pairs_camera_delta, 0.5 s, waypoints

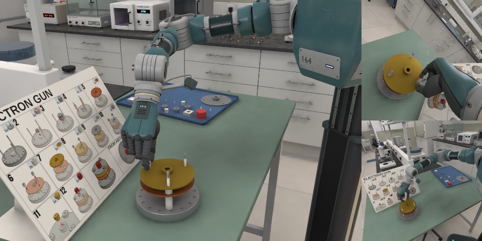R -76 96 816, 1 92 40, -20 40 -90, 11, tips 15 28 124, 15 65 125, 7 43 69, -10 41 61, -21 40 55. Base. Camera 523, -1 -91 -41

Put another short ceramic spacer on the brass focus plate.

position x=+2 y=-52 z=-3 rotation rx=+0.0 ry=-0.7 rz=-0.4 grip=+1 thumb thumb_x=+0 thumb_y=-1 thumb_z=+0 index index_x=+0 index_y=+1 index_z=+0 middle middle_x=-1 middle_y=+0 middle_z=+5 ring ring_x=+0 ring_y=-1 ring_z=+5 little little_x=+0 little_y=-1 little_z=+4 | base forward=+0 left=+0 turn_left=+0.0
